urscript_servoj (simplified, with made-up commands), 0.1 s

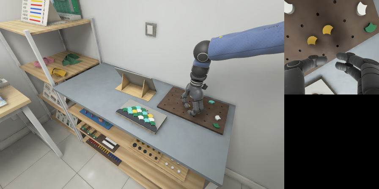R joints 115 32 -126 107 -64 16 -47, 741 -193 61, -4 -1 -100, -88 -47 4, 22, tips 0 -23 159, 15 21 160, -15 21 160. Torso joints 602. Camera 142 6 630, 78 10 -62, 13 -99 0
servoj([2.0114, 0.5663, -2.2006, 1.8661, -1.1245, 0.2717, -0.8270])
rq_move(219)
set_thumb([0.000, -0.023, 0.159])
set_index([0.015, 0.021, 0.160])
set_middle([-0.015, 0.021, 0.160])
set_torso([0.602])

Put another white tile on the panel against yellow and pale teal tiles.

servoj([2.0153, 0.6473, -2.2074, 1.8686, -1.1668, 0.2488, -1.1281])
rq_move(220)
set_torso([0.600])
